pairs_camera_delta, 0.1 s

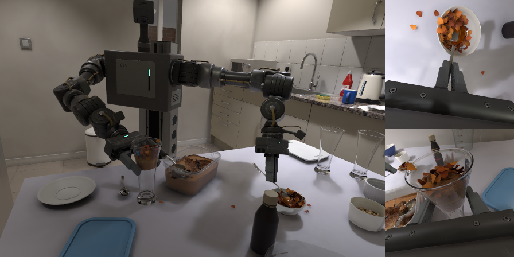R -126 102 636, 71 57 -41, -60 20 -77, 60. L 241 151 710, -7 99 -12, -80 -12 -59, 7. Camera 404, 6 -95 -29

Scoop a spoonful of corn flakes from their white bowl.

R: position x=+0 y=+0 z=-1 rotation rx=-0.1 ry=+0.0 rz=-0.1 grip=-10 | L: position x=-7 y=-1 z=+6 rotation rx=+2.8 ry=+5.6 rz=-7.3 grip=-7
